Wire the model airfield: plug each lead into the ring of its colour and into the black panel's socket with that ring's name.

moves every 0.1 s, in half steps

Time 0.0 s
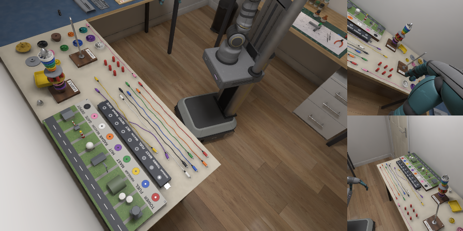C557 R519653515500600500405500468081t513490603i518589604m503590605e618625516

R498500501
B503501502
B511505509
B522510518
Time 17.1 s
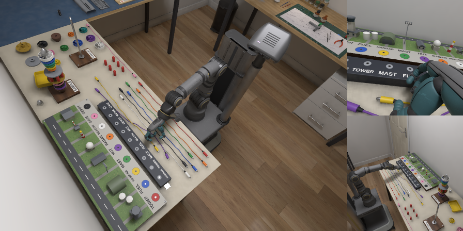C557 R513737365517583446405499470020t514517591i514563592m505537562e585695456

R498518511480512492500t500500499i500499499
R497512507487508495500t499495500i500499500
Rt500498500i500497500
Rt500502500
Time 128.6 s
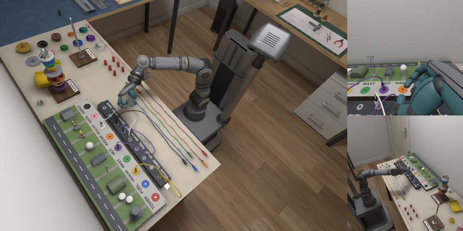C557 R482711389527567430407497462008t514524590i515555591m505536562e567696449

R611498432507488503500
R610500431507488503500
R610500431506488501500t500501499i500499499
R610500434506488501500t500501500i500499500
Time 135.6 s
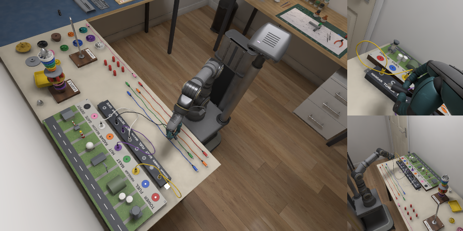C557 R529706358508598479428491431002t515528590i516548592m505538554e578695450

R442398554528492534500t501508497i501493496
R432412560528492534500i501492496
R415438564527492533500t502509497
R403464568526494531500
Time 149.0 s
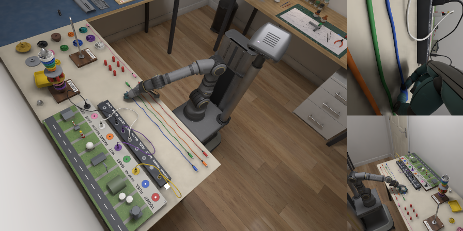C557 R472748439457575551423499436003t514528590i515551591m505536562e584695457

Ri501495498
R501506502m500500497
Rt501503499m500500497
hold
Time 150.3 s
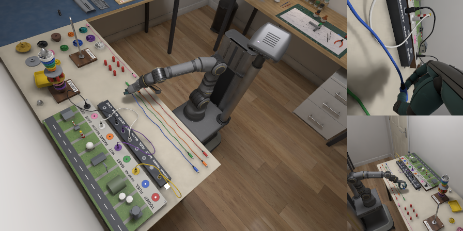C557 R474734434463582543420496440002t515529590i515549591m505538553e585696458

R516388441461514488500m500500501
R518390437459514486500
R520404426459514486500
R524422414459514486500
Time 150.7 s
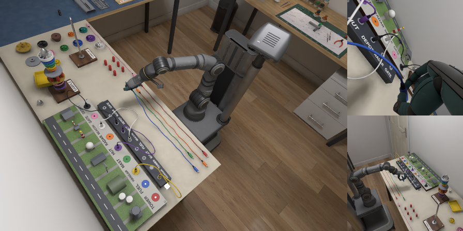C557 R477717424471592527415489448002t515529590i515549591m505538554e581695457

R528450399459514486500i501496499
R533472388461514488500t501504498i501495498
R536488382463512489500t501505498m500500499
R537496379466512489500t501506498i501494497
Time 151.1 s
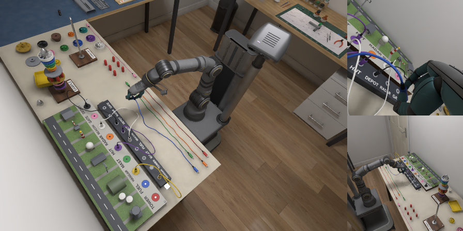C557 R484710402481598504410484460002t515529590i515549592m505538553e578695453

R537498379466512489500t501507497i501493496
R537500379463512489500i501492496
R537500379463512489500t501508496
R537500379463512489500t501509496
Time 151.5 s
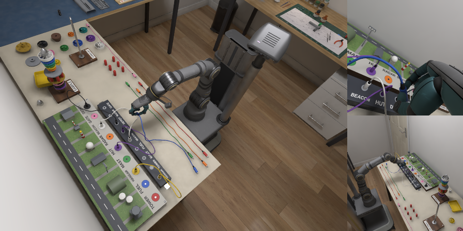C557 R491710379487598485406483470002t515529590i515549592m505538553e575695449

R537500379465512487500
R537500379464512490500
R538502381464512490500
R538502381464512490500
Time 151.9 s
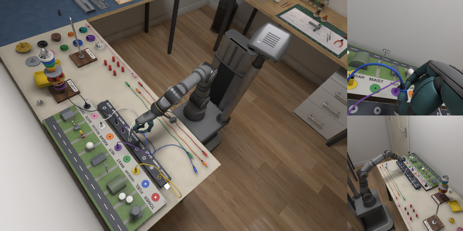C557 R497710357491593465403484481002t515529590i515549592m505538553e570696443

R538500381463512489500
R537500379463512489500
R537502379463512489500
R535508380463512489500
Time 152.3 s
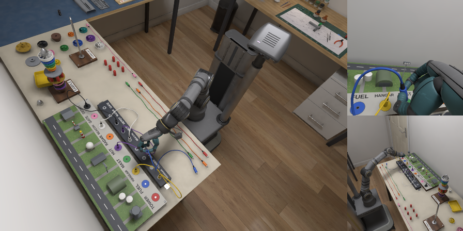C557 R504710335494584446401488492002t515529590i515549592m505538553e566698434

R527522390462514487500
R516540402459514486500
R499560423459514486500
R486576444461514488500
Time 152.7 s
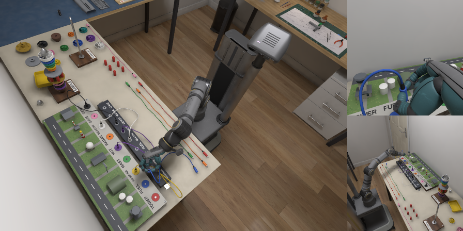C557 R507716319495572431400494501002t515529590i515549592m505538553e564702425

R481580465467512491500
R482576476473508492500t500506498i501494497
R488564486482504495500t500504499i501496498
R493550493491502497500
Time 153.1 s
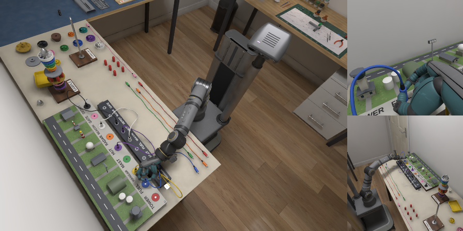C557 R504730313494558419400500507002t514529590i515549592m505538553e564703423

R497530499496502498500m500500501
hold
hold
hold
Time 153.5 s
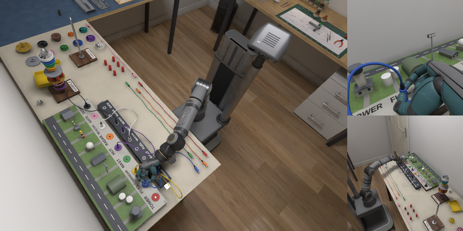C557 R504733313493558419400500508002t514529591i515549592m505538554e564703423

hold
hold
hold
hold
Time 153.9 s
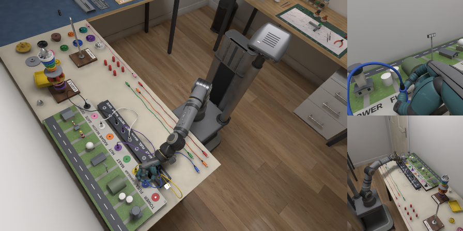C557 R504733313493558419400500508002t514529591i515549592m505538554e564703423

hold
hold
hold
hold
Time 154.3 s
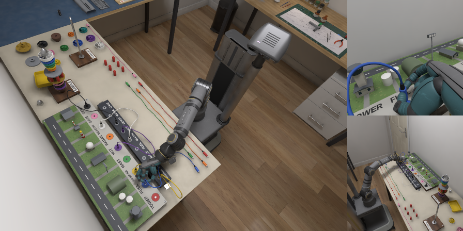C557 R504733313493558419400500508002t514529591i515549592m505538554e564703423

hold
hold
R501504502503500501500
R501508502506500501500
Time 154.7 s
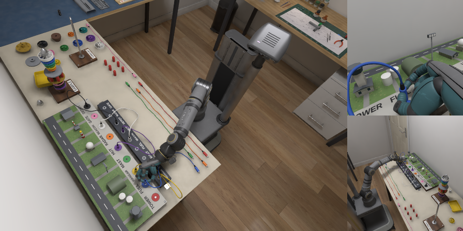C557 R504733313493558419400500508002t514529591i515549592m505538554e564703423

R501514502507500503500
R500514500
R498514501503500501500
R498512501
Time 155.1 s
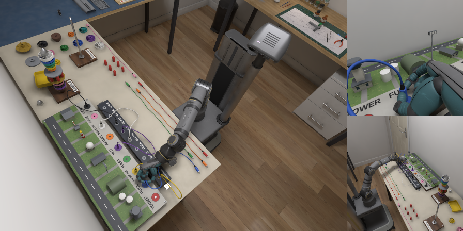C557 R504736313493561421400499508002t514529591i515549592m505538554e564703422

R497510502
R496506501
R497504502
R497504502t501504498i501495498
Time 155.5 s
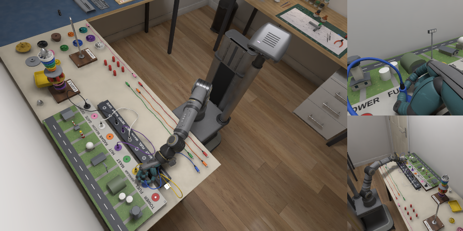C557 R504737314493561421400499508002t515529591i516549592m505538554e564703422

R499506503t501505497i501495497
R501506502t501506497i501494497m500500499
R502506499t500507497i501493497
R501504497t500508496i501492496
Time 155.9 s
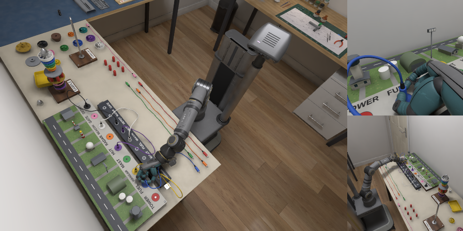C557 R504737314493561421400499508002t516529590i516549592m505538553e565703422

Rt500509496
R497506499
hold
hold
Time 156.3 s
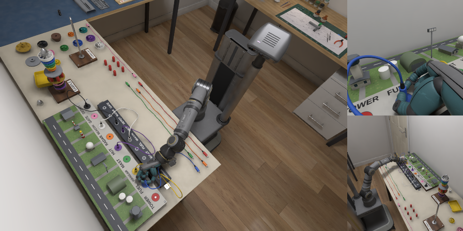C557 R504738314493561421400499508002t516529590i515549592m505538553e565703422

hold
R499504498
Ri502491496
R502504499i502491495
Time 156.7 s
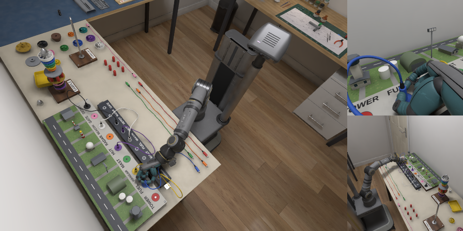C557 R504738314493561421400499508002t516529590i516549592m505538553e565703422

R503504498
R501504502t500510495
R498504501
R494504502
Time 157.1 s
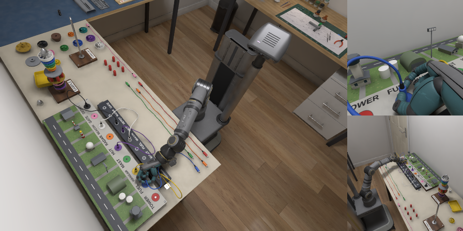C557 R504738314493561421400499508002t516529590i517548592m505538553e565703422

R492504498
R495504496
R499504496
hold
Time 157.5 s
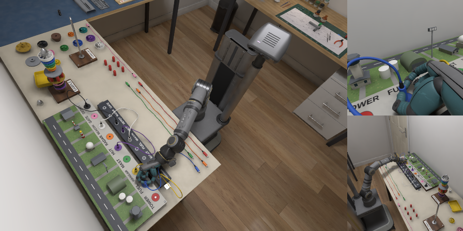C557 R504738313493561421400499508002t516529590i517548592m505538553e564703421

R500504500
hold
hold
hold
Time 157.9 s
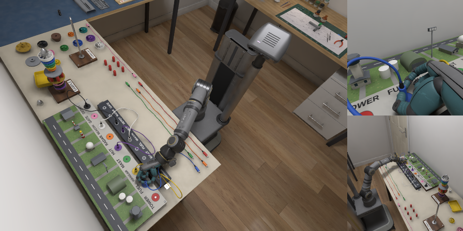C557 R504738313493561421400499508002t516529590i517548591m505538553e565703422

R503506501t501515492i502486492
R503510501t502522486i503480486
R503512501t502522485i504480485
R499514503t502522485i505479484
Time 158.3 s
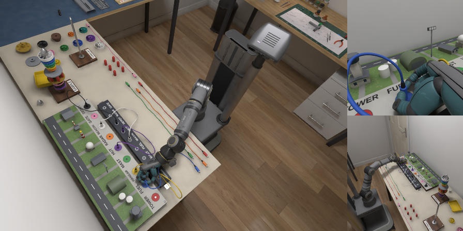C557 R504739314493561421400499508001t517530590i515549592m505538553e565703422

R496512501
R494512499i505478483
R498512497
R502514496
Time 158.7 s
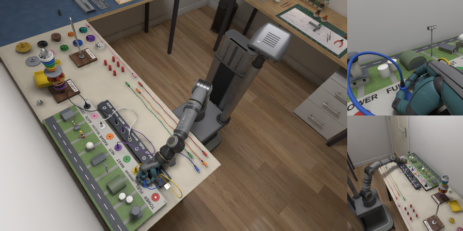C557 R504739314493560421400499508001t518530590i516549592m505538553e565703421

R505514497
R506516498
R506516501
R501516502
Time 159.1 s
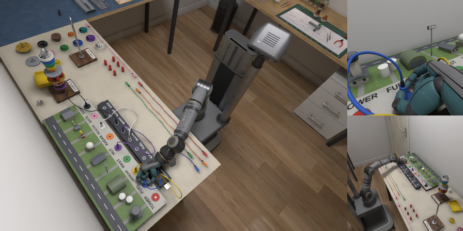C557 R504740314492560420400498508001t518530590i516549592m505538553e565703421

R500518500
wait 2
R502508499t499517490i503483489
R502500499t500506497i501493497
R502496499t500499500i500501500
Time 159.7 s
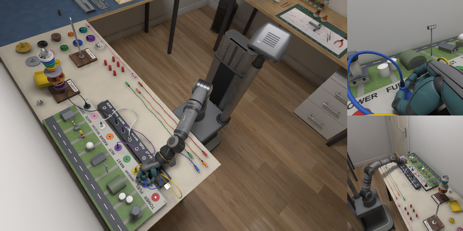C557 R504740314492560421400498508001t518530590i516549592m505538553e565703421

R500494500t500498500
R500492507t500498500i500502500
R501488516t500498500i500502500
R501480526t499494500i499506499m500500501
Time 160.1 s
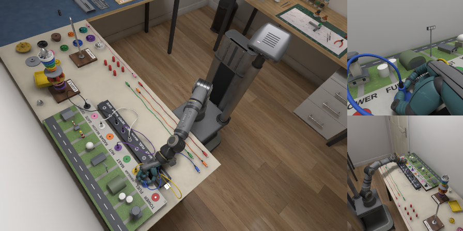C557 R504739314493561421400499508004t518528590i516551592m505538553e565703423

R502472532t498495500m500499505
R507454532500498500500t497497500i499503499m500500505
R513434530m500500505
R518412531503496501500m500500505
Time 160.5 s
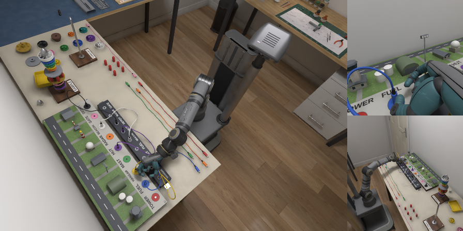C557 R506731320493561421400499508011t516523590i515556591m505537558e567700428

R527402533503494501500t499500500m500499504
R546406539506488501500
R566420545506480501500
R587450550508472502500t500503499i500498499
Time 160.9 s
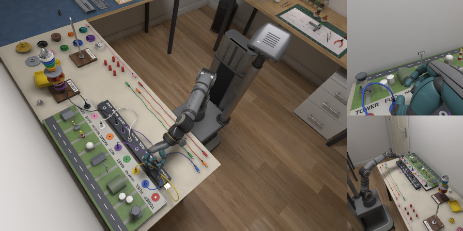C557 R513715326498563422400498501010t515523590i515556591m505536562e570697436

R600478551511466502500t500501500i500499500
R606500549514462503500t500504499i500497499
R607510548514462503500t500500501i500499501
R606518547516462502500t500503499i500497499
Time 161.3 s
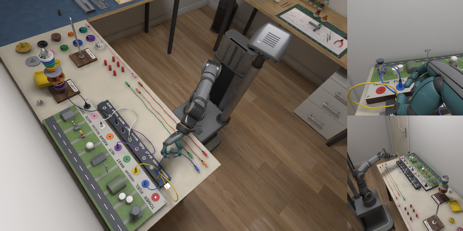C557 R532713335513568428402497480006t515526590i515554591m505536562e577695449

R605528545516462502500t500499501i500500501
R598548535513462501500
R590566526511466502500
R571584512510472501500
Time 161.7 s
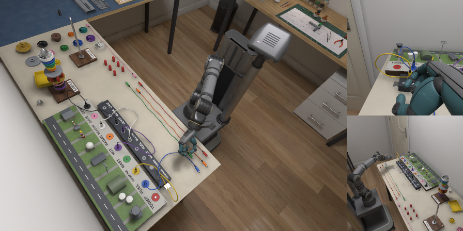C557 R550721342527574438409498458007t515525591i515554592m505536562e581695459

R555590504510478501500
R539586498507484500500
R529572497504488499500
R516546499502492499500
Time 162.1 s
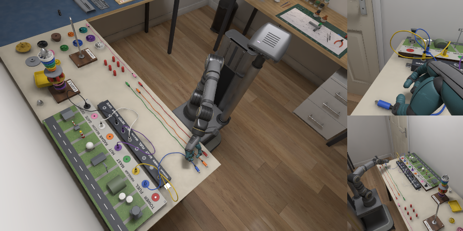C557 R559736342533576445414499448007t515525591i515554592m505536562e581696460

hold
hold
hold
hold
R504510488
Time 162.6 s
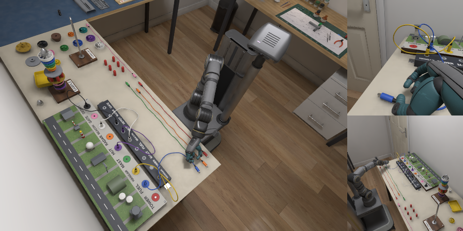C557 R560739342534576445415500447007t515525591i515554592m505536562e581696460

R509522477
R513532469503498501500
R513534469
R509536474
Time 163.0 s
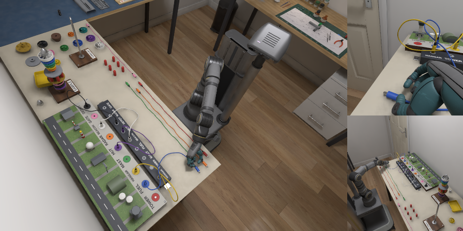C557 R562743338534577447416500446007t515525591i515554592m505536562e580695455

R505534482
R502530492
R501524497
hold
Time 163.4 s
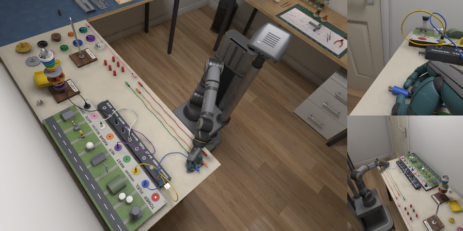C557 R563748336535577447416500446007t515525591i515554592m505536562e580695452

hold
Rm500501501
Rt499502500i500497500
Rt499504500i500495500m500500501
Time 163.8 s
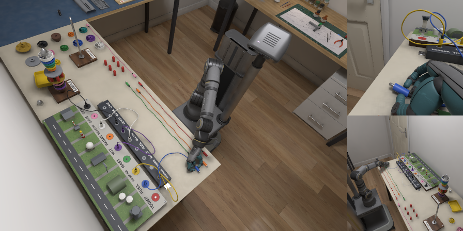C557 R563749336534577446416500446007t515525591i515553591m505537562e580695452

hold
Rt499499500i500495500
Ri500495500
Rt499500499i500499499
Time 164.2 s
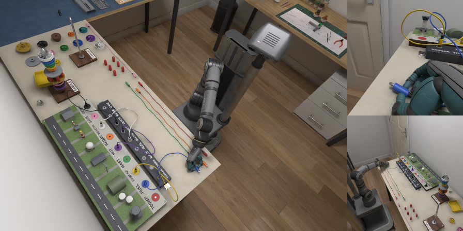C557 R563749335534577446416500446004t515526590i515548592m505536562e580695452

Rt500504498i501498498m500500498
Rm500500497
Rt500505499i501497499
Rm500500497
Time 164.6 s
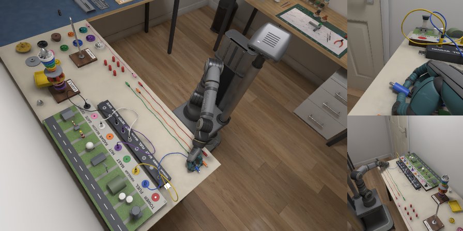C557 R563749336535577446416500446003t516527590i516548590m505537560e580695452

Ri500497499
Ri500496499m500500497
hold
hold
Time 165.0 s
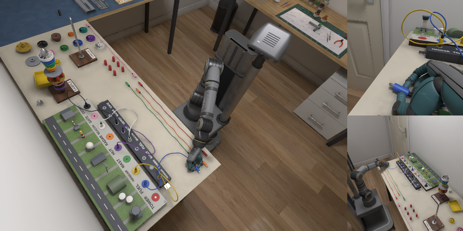C557 R563749336535577446416500446002t516528590i516548591m505537557e580695452

R498484501t500507497i501494497m500500497
R494464502504498502500t500508497i501493497
R488440503509496510500
R481430503515494519500t501504499i501496499m500501498
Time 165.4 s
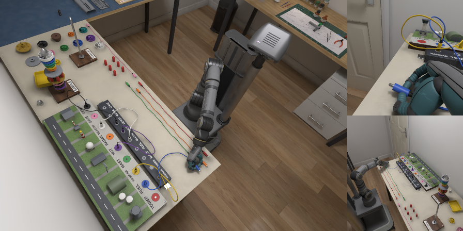C557 R563744336533579449416500445001t515528590i515548591m505537554e580695452

R475424505522494526500i501497499m500501499
R468422507526492531500m500501500
R461424510528492534500i500496498
R456430510529492536500m500500501
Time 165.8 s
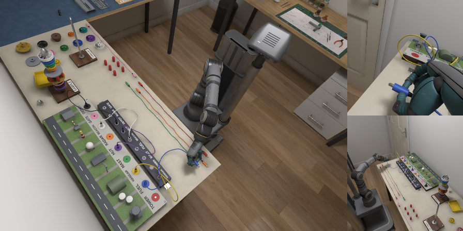C557 R558733337523589460419494442002t515528590i516548592m505538553e579695450

R448438513531492535500
R442448515531490535500
R433458519531490535500
R427468520529490536500
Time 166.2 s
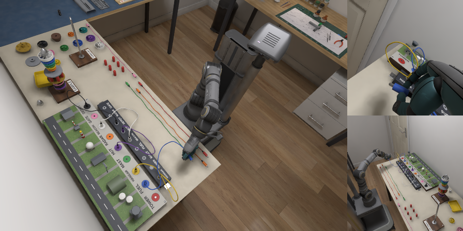C557 R547722341502598481425489435002t515528590i515548592m505538554e576695445

R424476523529492536500
R419480523529492536500i501495497
R417482524529492536500t500505498i501494497m500500499
R416482525531492535500t500506497i501494496
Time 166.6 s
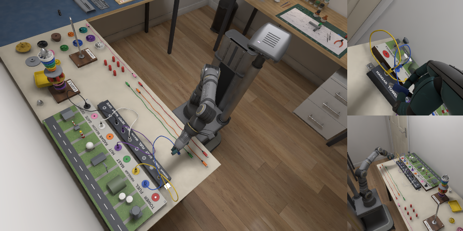C557 R533718345481598498432485429002t515528590i515548592m505538554e574696441

R417482524531490535500t501507497i502493496
R417484524531490535500t501508497i502492496
R417484524529490536500i501492496
R417486524529492536500
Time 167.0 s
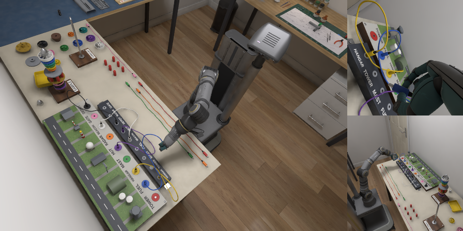C557 R518715350461591514439486422002t515528590i516547592m506538553e572696438

R417488524529492536500i501492495
R419494523529492536500
R422506521530490538500
R428522515529490536500
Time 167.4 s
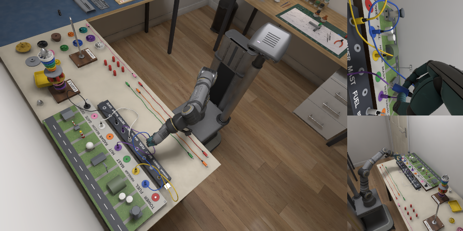C557 R503713355441576527446488416002t515528590i516547591m506538553e570697437

R435544507530490533500
R443564502528492531500t501505498i500495497
R456574499525494529500t501503499i500497498
R466574496518494524500
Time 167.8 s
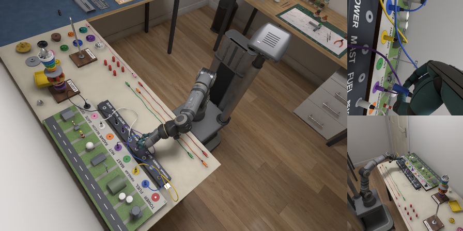C557 R492722356426558535453493412002t515528590i515548592m506538553e569697435

R479566497513496515500m500500501
R489552498t500504498i501496498
R496532501
hold
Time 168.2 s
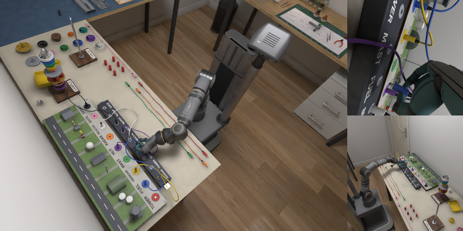C557 R489732355422550537455495411002t515528590i516548591m505538554e568698433

R498504501
hold
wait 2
R498504501506500501500
R497508499508500502500
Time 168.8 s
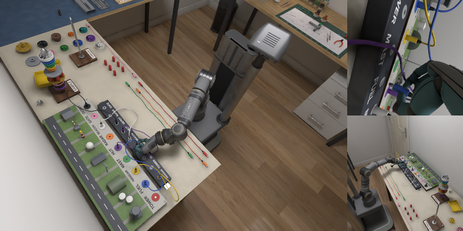C557 R489732356422550537455495411002t515528590i516548592m505538554e568698433

R497512499511500502500
R497512499
R498512501
R498512501
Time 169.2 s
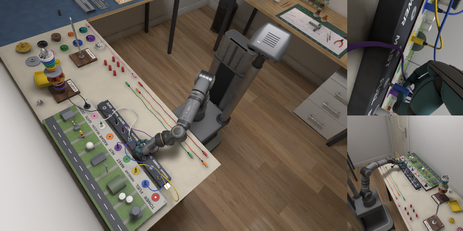C557 R489735355421547540455500411002t515528590i516548592m505538554e568699432

R497508502
R496506501
R497504499
R499504498
